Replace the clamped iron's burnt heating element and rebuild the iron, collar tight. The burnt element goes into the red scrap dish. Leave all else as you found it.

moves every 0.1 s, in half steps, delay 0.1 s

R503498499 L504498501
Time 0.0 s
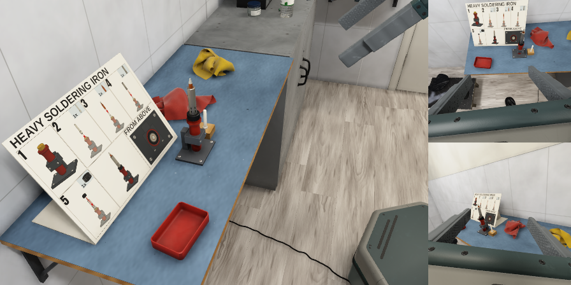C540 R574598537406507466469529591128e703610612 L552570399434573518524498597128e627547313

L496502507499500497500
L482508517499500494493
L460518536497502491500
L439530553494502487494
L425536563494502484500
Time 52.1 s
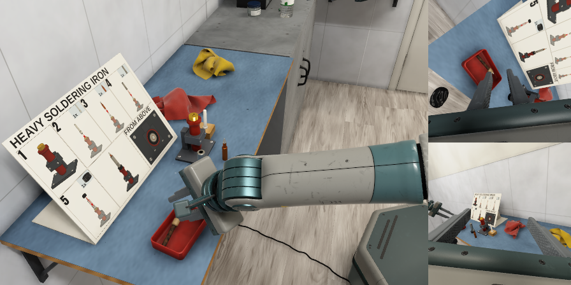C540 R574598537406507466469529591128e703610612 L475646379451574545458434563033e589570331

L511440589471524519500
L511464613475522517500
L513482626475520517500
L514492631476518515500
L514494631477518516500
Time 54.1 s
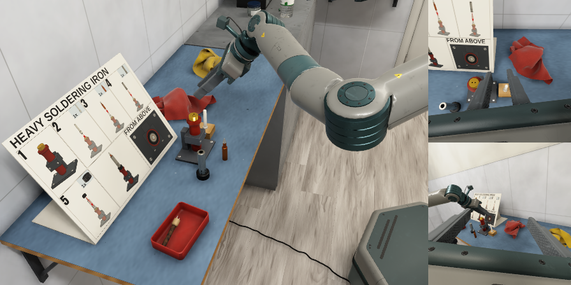C540 R574598537406507466469529591128e703610612 L483640476436574522523492597033e558596381

L503560514490508508500
R503498499 L502536504
hold
L503504499
hold
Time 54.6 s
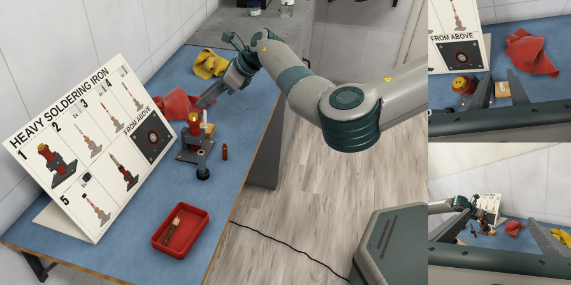C540 R574598537406507466469529591128e703610612 L484652480434572520529500596033e558601386

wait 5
L501498498
hold
hold
L503512499
L503528499500502500496
L503548499
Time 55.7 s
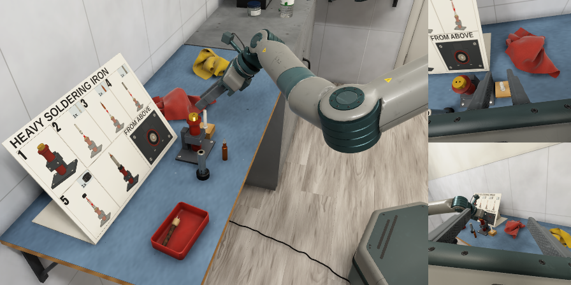C540 R574598537406507466469529591128e703610612 L483652479434572520529500596033e558601386

L503558499
L504556498
L504546498
L503526499
L503512499498500499500
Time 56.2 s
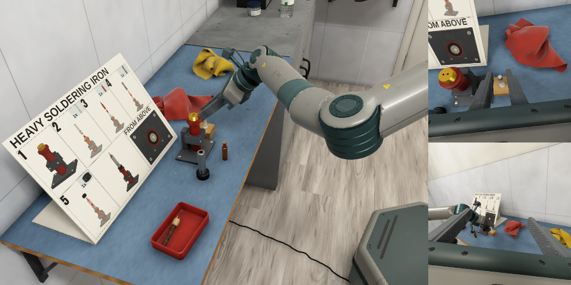C540 R574598537406507466469529591128e703610612 L483663479434572521530500596029e560606386

hold
L503498499
hold
L503498499500500500479
hold
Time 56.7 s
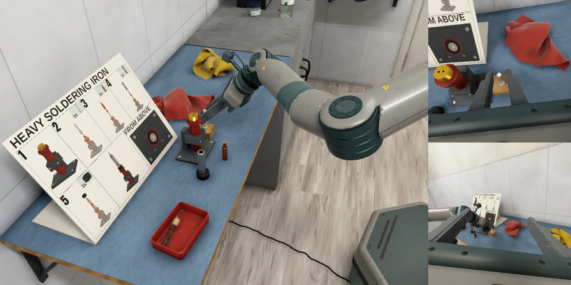C540 R574598537406507466469529591128e703610612 L484665479434573520530500596029e560606387

hold
hold
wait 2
L503480499
L503460499
L504436498
